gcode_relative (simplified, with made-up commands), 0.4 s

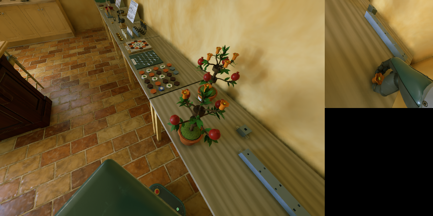R 193 -464 841, 0 1 -100, 100 -7 0, 27, tips 15 25 125, 24 67 125, 6 67 126, -10 40 66, -22 39 60. Base. Camera 111 37 1595, 51 34 -79, 56 -83 0

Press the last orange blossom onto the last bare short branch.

G91 G1 X0.0 Y0.0 Z0.0 A0.0 B0.0 C0.0 S0.6
M100 (thumb) 0.1 5.7 0.1
M100 (index) 0.0 -6.7 0.1
M100 (middle) 0.0 -7.7 0.1
